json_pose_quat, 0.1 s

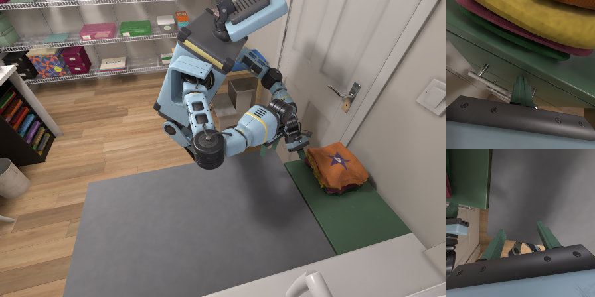R 410 -310 895, -3 -3 -100, -56 -83 4, 65. L 610 -160 713, 52 -51 -68, -69 -72 1, 0. Base. Camera 377 -950 1553, -18 66 -73, 97 26 0
{"right": {"position": [0.410, -0.310, 0.895], "rotation": [0.020, 0.956, -0.293, -0.009], "gripper": 0.065}, "left": {"position": [0.610, -0.160, 0.713], "rotation": [0.153, 0.851, -0.341, 0.369], "gripper": 0.000}, "base": [0.000, 0.000, 0.000]}

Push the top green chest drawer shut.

{"right": {"position": [0.411, -0.310, 0.894], "rotation": [0.019, 0.956, -0.293, -0.010]}, "left": {"position": [0.613, -0.164, 0.713], "rotation": [0.155, 0.850, -0.341, 0.371]}}
